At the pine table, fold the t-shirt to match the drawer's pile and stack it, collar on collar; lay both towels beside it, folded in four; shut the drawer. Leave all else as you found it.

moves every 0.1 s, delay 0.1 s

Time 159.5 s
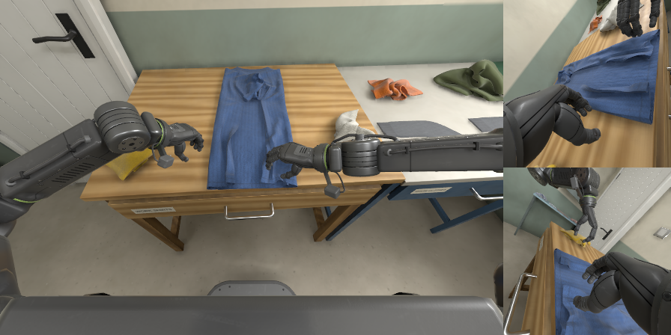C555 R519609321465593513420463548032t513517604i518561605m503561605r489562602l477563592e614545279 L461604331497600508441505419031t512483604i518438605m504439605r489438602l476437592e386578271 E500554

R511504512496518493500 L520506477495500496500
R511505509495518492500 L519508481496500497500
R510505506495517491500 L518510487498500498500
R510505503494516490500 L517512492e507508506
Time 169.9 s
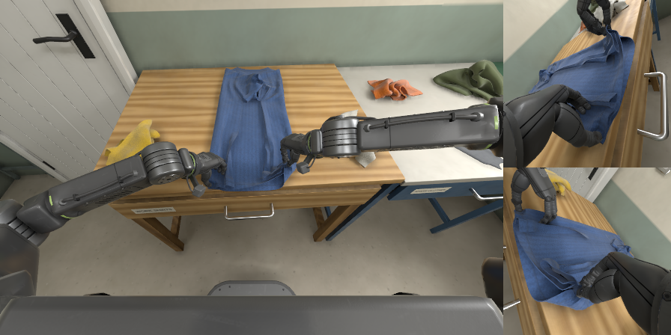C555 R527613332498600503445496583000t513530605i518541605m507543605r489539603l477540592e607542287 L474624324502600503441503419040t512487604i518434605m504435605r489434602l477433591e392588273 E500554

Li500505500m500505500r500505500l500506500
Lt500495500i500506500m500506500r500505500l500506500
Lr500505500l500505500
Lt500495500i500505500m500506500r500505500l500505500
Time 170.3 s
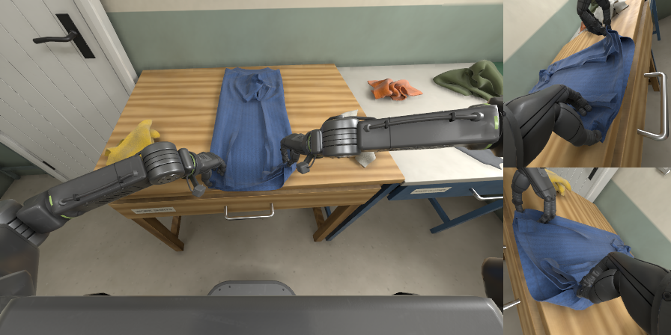C555 R527613332498600503445496583000t513530605i518541605m507543605r489539603l477540592e607542287 L474623324502600503441503419034t512485605i518439605m504439605r489441602l477441591e392588273 E500554

Lt500494500i500506500m500506500r500505500l500505500
L500503499i500506500m500506500r500505500l500505500
Lt501494500i500506500m500506500r500505500l500505500
Lt501493499i500507499m500507499r500505500l500505500
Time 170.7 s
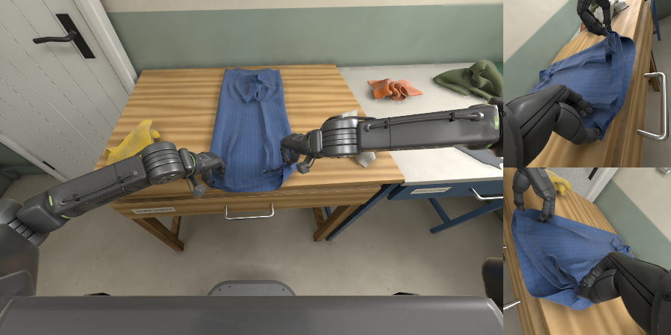C555 R527613332498600503445496583000t513530605i518541605m507543605r489539603l477540592e607542287 L475623324502600503441503419025t512482605i518445606m504444606r489447602l477447591e392588273 E500554

Li500507499m500507499r500505500l500505500
Lt500493500i500507500m500507500r501505500l500505500
Lm500506500r501505500l500505500
Lt500495500i500506500m500506500r500505500l501505500
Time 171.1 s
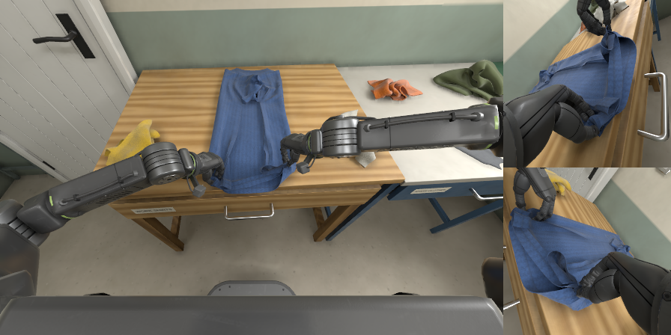C555 R527613332498600503445496583000t513530605i518541605m507543605r489539603l477540592e607542287 L475623324502600503441504419014t513477604i518451606m503450606r489453602l476453592e392588272 E500554

Lt500493500i500508499m500507499r500505500l501505500
Lt500492499i500508498m500502499r500505500
Lt500492499i500507498r500505500
Lt500492498i500503499m500504499
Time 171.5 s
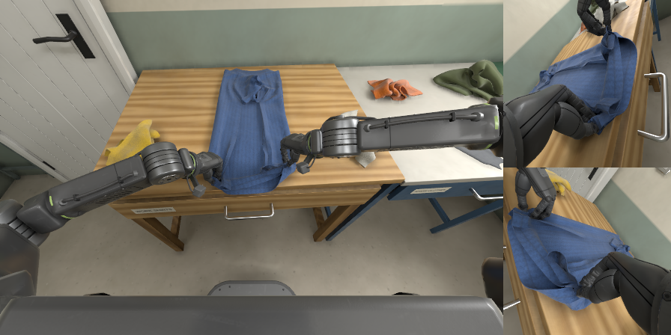C555 R527613332498600503445496583000t513530605i518541605m507543605r489539603l477540592e607542287 L475623324502600503441504419005t513474606i518458605m503455606r489459602l477459592e392588272 E500554

Lt501488497i499505498m500505499
Lt501485495i499507497m500506498
hold
hold
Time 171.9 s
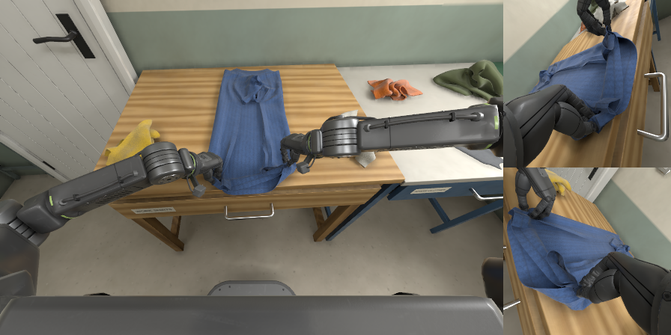C555 R527613332498600503445496583000t513530605i518542605m507543605r489539603l477540592e607542287 L475623324502600503441503419002t513472605i518458605m503457605r489461603l477460592e392588273 E500554

L500503500
hold
hold
Lm501503499
L500503500
hold
hold
L500503500
hold
hold
L500503500
hold
L501503501
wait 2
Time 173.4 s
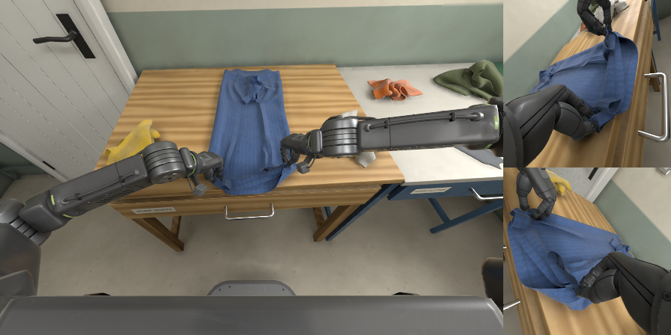C555 R527613332498600503445496583000t513530605i518542605m507543605r489539603l477540592e607542287 L475623325502600503441503419002t513472605i519459605m504458605r489461603l477460592e392588273 E500554

hold
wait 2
L500496504
L500488507
L501482510
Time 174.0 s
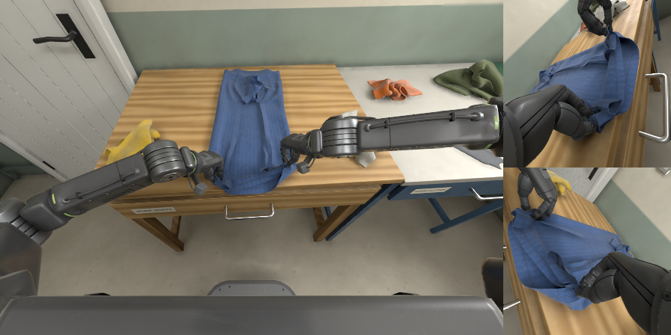C555 R527613332498600503445496583000t513530605i518542605m507543605r489539603l477540592e607542287 L475623326502600503441503419001t513472605i519458605m504458605r489462603l477460592e393588273 E500554

R500499499 L501478511
L501477511
L500478511
L500484507
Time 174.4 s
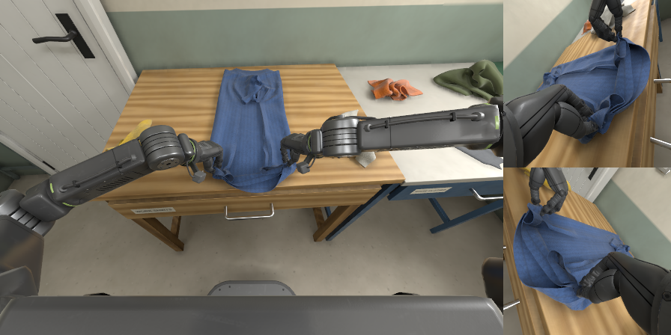C555 R527613331498600503445496583000t513530605i518542605m507543605r489539603l477540592e607542287 L475616329502600503441503419001t513472605i519458605m504458605r489462602l477460592e394586276 E500554

hold
hold
hold
hold
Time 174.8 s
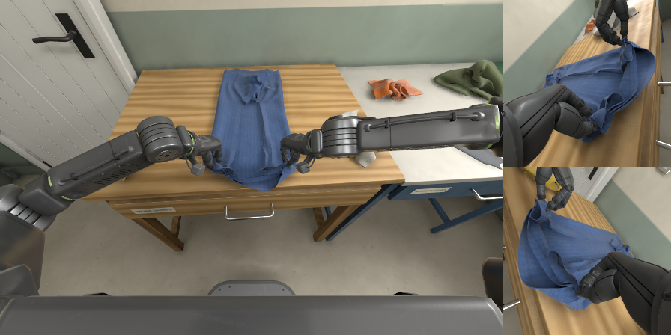C555 R527613331498600503445496583000t513530605i518542605m507543605r489539603l477540592e607542287 L475613331502600503441503419001t513472605i519458605m504458605r489462602l477460592e394585278 E500554

hold
R500491509 L500490510501501499500
R501482519502500501500e496485501 L500481520502501499500
R502475527e495482501 L499474527503500498500
R502472529503500502500e494482501 L499473530
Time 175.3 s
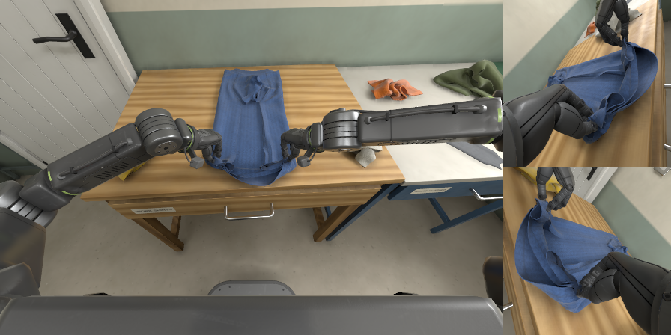C555 R527610335497600504445495583000t513530605i518542605m507543605r489539603l477540592e606540287 L475610335503600504441505420001t513472605i519458605m504458605r489462602l477460592e395584279 E500554

R502471530503500502500 L499472530503500498500
R502470529503500502500 L499471531503500498500
R502471529503500502500 L499471530503500498500
R502471529503500502500 L499471530503500498500
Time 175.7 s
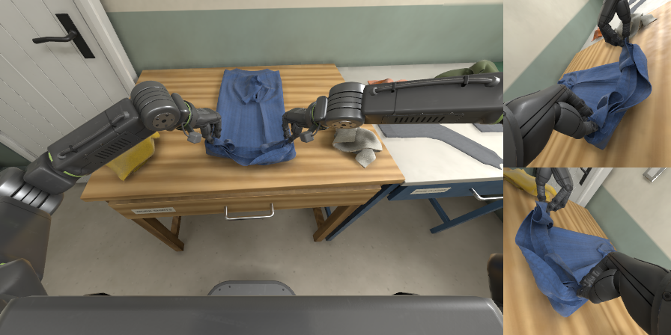C555 R528601345495600507445492583000t513530605i518542605m507543605r489539603l477540592e605535287 L475601345505600506441508420001t513472605i519458605m504458605r489462602l477460592e397580284 E500554

R502471530503500502500 L499471530503500498500
R502471530503500502500 L499471531503500498500
R502471529503500502500 L499471531503500498500
R502473528503500501500 L499473529e512484516
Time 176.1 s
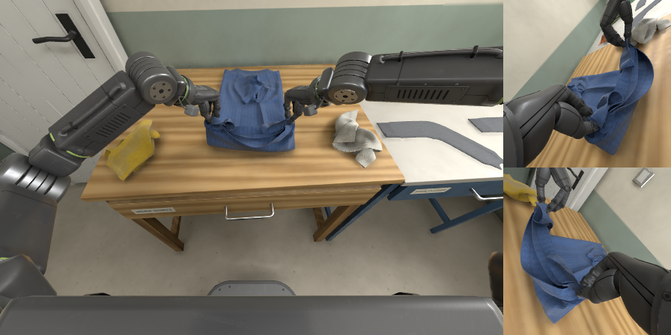C555 R528592355493599509445488582000t513530605i518542605m507543606r489539603l477540592e602531288 L475592355507599509441511420001t513472605i519458605m504458605r489462602l477460592e401577289 E500554

R501480520 L500480520502500499500e509489511
Le505494506
hold
hold
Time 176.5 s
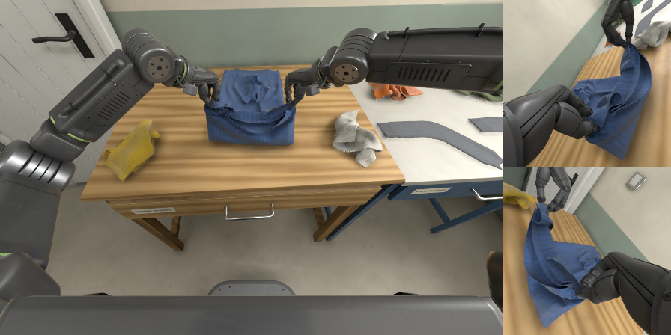C555 R529586362493599511445487582000t513530605i518542605m507543606r489539603l477540592e600529289 L475586362508599511441513420001t513472605i519458605m504458605r489462602l477460592e404573293 E500554

L500499499501499500500
hold
hold
hold
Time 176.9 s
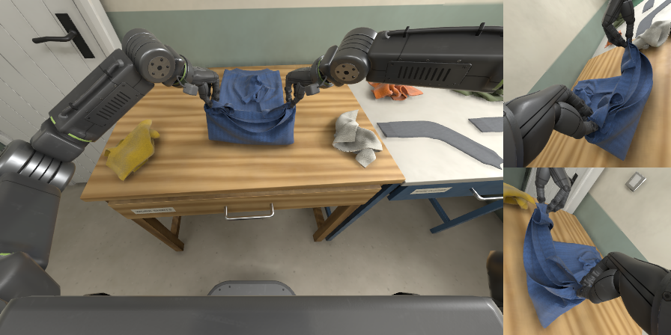C555 R529586362493599511445486582000t513530605i518542605m507543606r489539603l477540592e600529289 L475585362508599511442514420001t513472605i519458605m504458605r489462602l477460592e404573293 E500554

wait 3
B502500500
B507500500
B516500500
R500500501 B525499500
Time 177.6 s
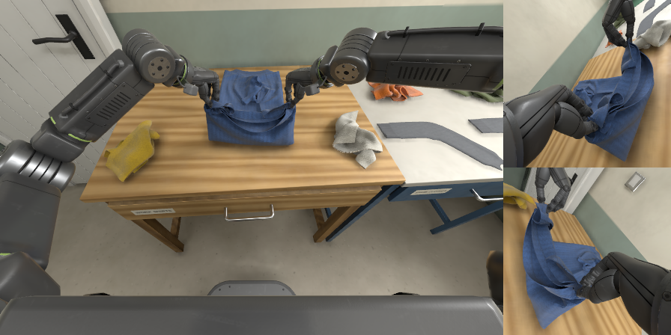C555 R529585362493599512445486582000t513530605i518542605m507543606r489539603l477540592e600529289 L475585363508599512442514420001t513472605i519458605m504458605r489462602l477460592e404573294 E500555

R500501502 B533499500
L500501501 B539499500
B545499499
B549499499
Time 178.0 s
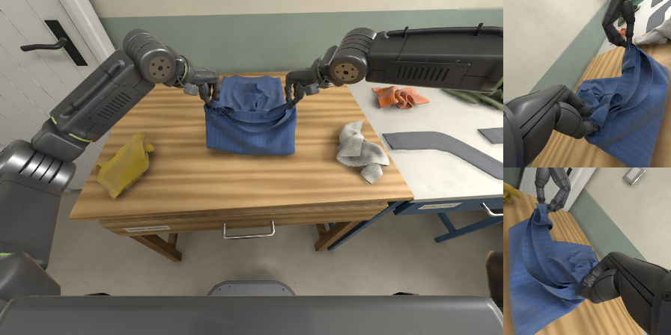C555 R529586362493599511445486582000t513530605i518542605m507543606r489539603l477540592e600529287 L475586363508599511442514420001t513472605i519458605m504458605r489462602l477460592e405573291 E500554

B552500500
B553499500
B553499500
B551499500
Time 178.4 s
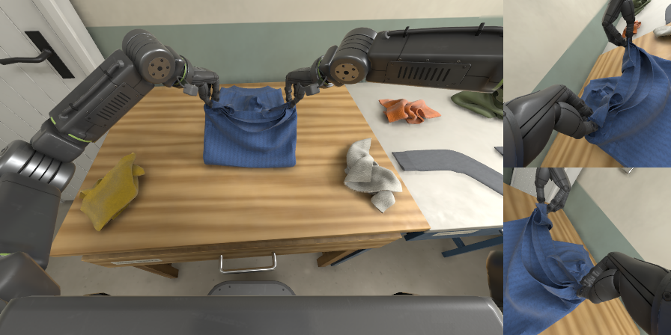C555 R529586362493599511445486582000t513530605i518542605m507543606r489539603l477540592e600529286 L475586362508599511442514420001t513472605i519458605m504458605r489462602l477460592e405573290 E500554

B547499500
B542499500
B536499500
B529500499
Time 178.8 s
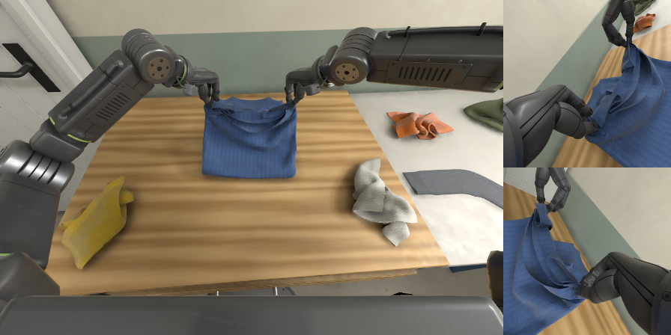C555 R529586362493599511445486582000t513530605i518542605m507543606r489539603l477540592e600529286 L475586362508599511442514420001t513472605i519458605m504458605r489462602l477460592e404573290 E500554

B521500500
B513500500
hold
hold
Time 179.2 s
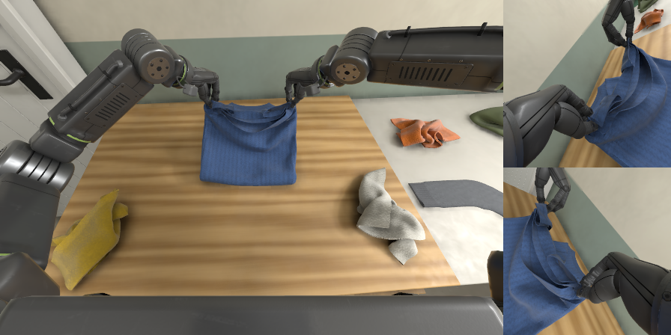C555 R529586361493599511445486582000t513530605i518542605m507543606r489539603l477540592e600529288 L475586361508599511442514420001t513472605i519458605m504458605r489462602l477460592e404572292 E500554

hold
hold
hold
hold
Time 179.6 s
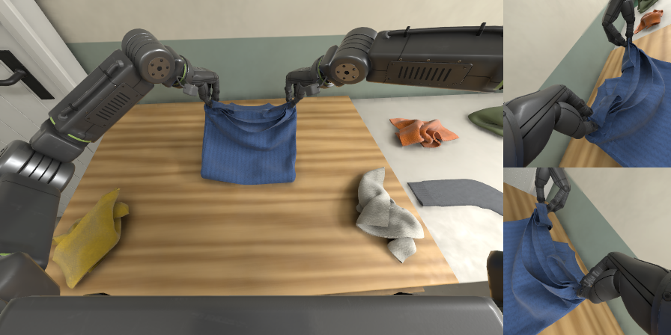C555 R529585362493599512445486582000t513530605i518542605m507543606r489539603l477540592e600529289 L475585362508599512442514420001t513472605i519458605m504458605r489462602l477460592e404573294 E500554

hold
hold
hold
hold
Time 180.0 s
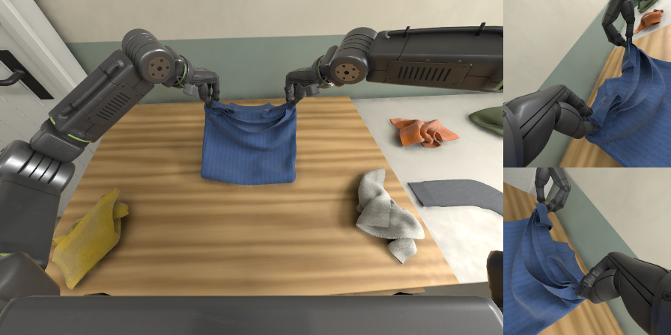C555 R529585362493599511445486582000t513530605i518542605m507543606r489539603l477540592e600529289 L475585362508599512442514420001t513472605i519458605m504458605r489462602l477460592e404573293 E500554

hold
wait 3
R501507508 L500507509
R502515518 L499515519
R503522526 L499522526
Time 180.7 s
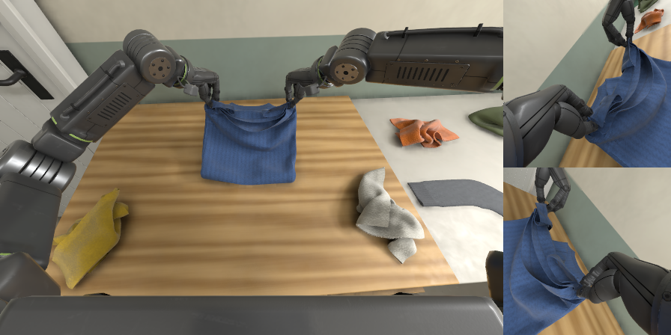C555 R529587363493599511445486582000t513530605i518542605m507543606r489539603l477540592e600530290 L475587364508599512442514420001t513472605i519458605m504458605r489462602l477460592e405573294 E500554

R504524530 L498524529
R504524530 L498524529
R504523529 L499523529
R504523528 L498523529
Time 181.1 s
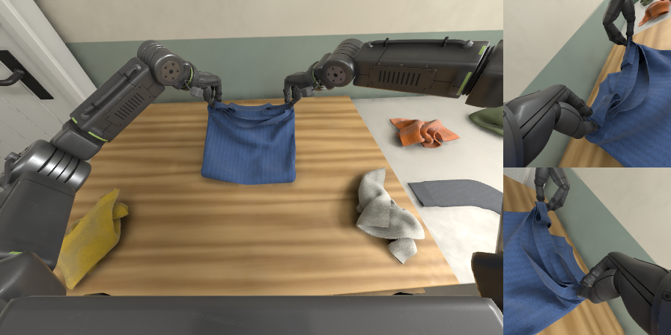C555 R530595373493599511445487582000t513530605i518542605m507543606r489539603l477540592e596535294 L474595373508599511442514420001t513472605i519458605m504458605r489462602l477460592e409575295 E500554

R504523529 L499523529
R504524529 L498524529
R504524529 L498524529
R504524529 L498524529
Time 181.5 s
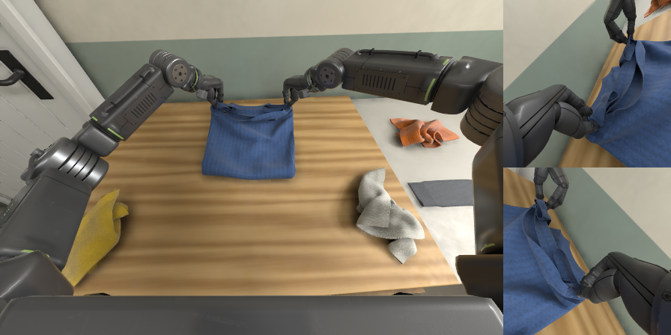C555 R531603383492599511444487582000t513530605i518542605m507543606r489539603l477540592e590543299 L474603383508599511441514420001t513472605i519458605m504458605r489462602l477460592e416577298 E500554

R504524529 L499523528
R504524529 L499523529
R504522527 L499522527
R503516519 L499516519
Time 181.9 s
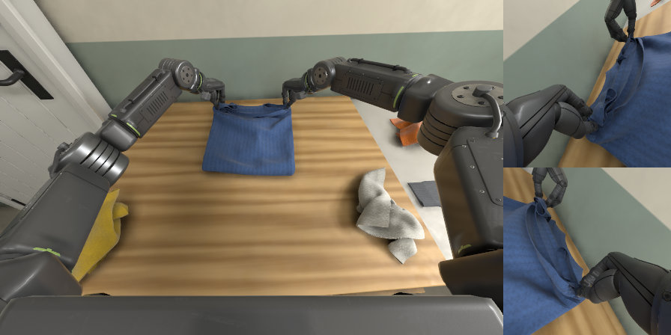C555 R533611393492599511445487582000t513530605i518542605m507543606r489539603l477540592e583553304 L474611393509599511441514420001t513471605i519458605m504457605r489462602l477460592e425577302 E500554

R502509509t504537480
hold
hold
hold
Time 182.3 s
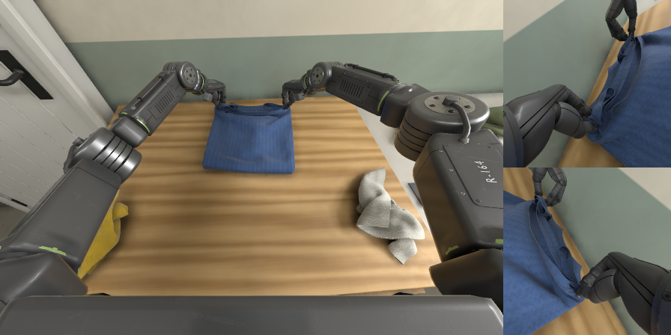C555 R533614397492599511445486582000t513530605i518542605m507543606r489539603l477540592e577558305 L474614397508599511442514420000t513471604i519458606m504458605r489462602l477460592e431576304 E500554

hold
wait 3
R500498497
hold
hold
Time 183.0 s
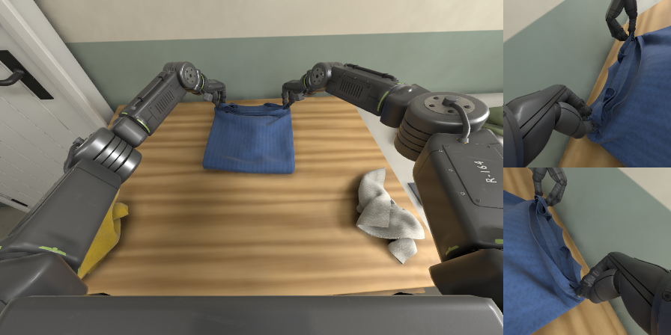C555 R533614397493599511445486582000t513530605i518542605m507543606r489539603l477540592e577558305 L474614397508599511442514420000t513471604i519458606m504458605r489462602l477460592e431576304 E500554

hold
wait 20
R500499497 L500499497 B501500500
R500499495 L500499495 B503500500
R500499493e503497500 L499499493 B505500500
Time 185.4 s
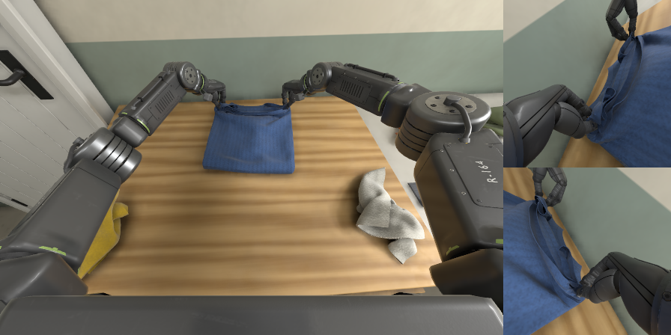C555 R533614397493599511445486582000t513530605i518542605m507543606r489539603l477540592e577558305 L474614397508599512442514420000t513471604i519458606m504458605r489462602l477460592e431576304 E500554

R499499491e506494498 L500499491 B507500500
R500499488e509491497 L500499488 B509500500
R500499485 L500499486 B511500500
R499499483 L500500483 B512500500
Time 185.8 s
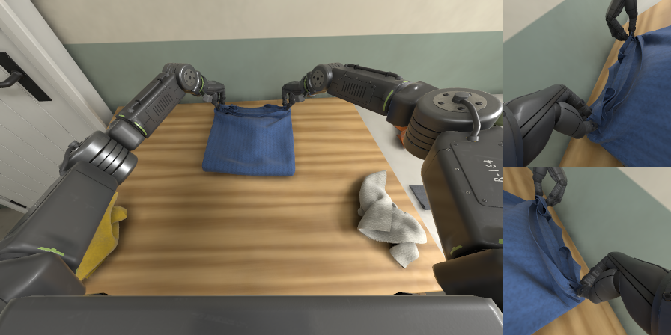C555 R533614395493599512445486582000t513530605i518542605m507543606r489539603l477540592e580556305 L473614395508599512442514420000t513470604i519458606m504458605r489462602l477460592e428578303 E500554

R500499482 L499500482 B513500500
R499499480 L500499480 B514500500
R500499479 L499499479 B515499500
R499499478 L500499478 B516499500
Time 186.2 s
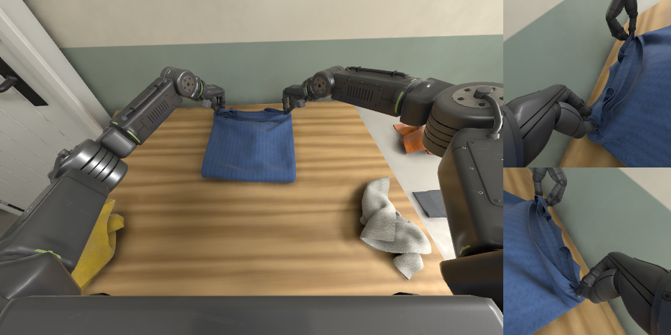C555 R533614389493599512445486582000t513530605i518542605m507543606r489539603l477540592e585552303 L473614390508599512442514420000t513470604i519458606m504458605r489462602l477460592e422580300 E500554

R500499478 L500500478 B516500500
R500500477 L499499479e484503492 B515500500
R499499478 L499499479 B515500500
R499499478e509490494 L500499479 B514500501
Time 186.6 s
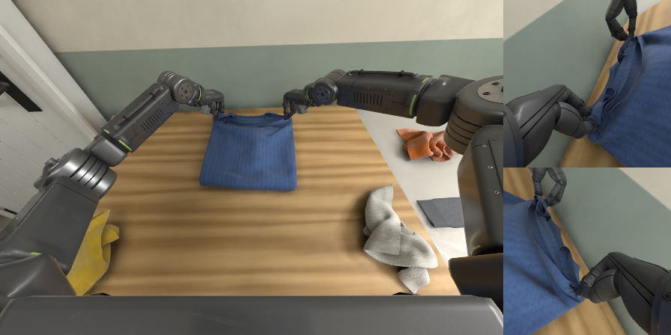C555 R533614383493599512445486582000t513530605i518542605m507543606r489539603l477540592e589548300 L473614383508599512442514420000t513470604i519458606m504458605r489462602l477460592e416582296 E500554

R500499480e507489495 L500499481 B513500500
R499499482 L500500482 B512500500
R500499483 L500499484 B511500500
R500499486 L499500486 B509500500
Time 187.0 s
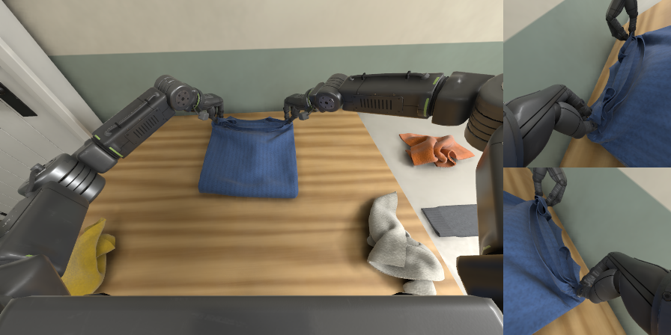C555 R533614376493599512445486582000t513530605i518542605m507543606r489539603l477540592e593545298 L473614377508599512442514420000t513470604i519458606m504458605r489462602l477460592e412583293 E500554

R500499488 L499499489 B507500500
R500499490 L500499491 B505500500
L500499494
L500499496
